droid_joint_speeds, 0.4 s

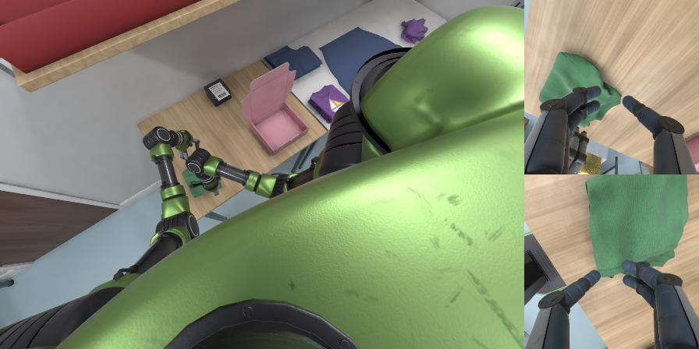R joints -36 5 92 24 -112 54, 397 40 863, 22 0 -98, 95 -22 21, 30, tips 0 -25 145, 12 23 147, -12 23 147. L joints -13 17 81 31 -75 134, 572 41 903, -11 -2 -99, 49 -87 -4, 30, tips 0 24 145, 12 -23 147, -12 -23 147. Torso joints 723. Base. Camera 77 -29 1700, 26 -18 -95, -56 -83 0

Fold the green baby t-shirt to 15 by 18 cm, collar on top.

[0.00, 0.06, -0.11, 0.00, -0.01, -0.06, 0.76, 0.000, 0.000, 0.000, 0.000, 0.000, 0.000, 0.000, 0.000, 0.000, 0.01, 0.05, -0.07, 0.04, -0.09, -0.09, 0.76, 0.000, 0.000, 0.000, 0.000, 0.000, 0.000, 0.000, 0.000, 0.000, 0.000, 0.000, 0.000, 0.000]
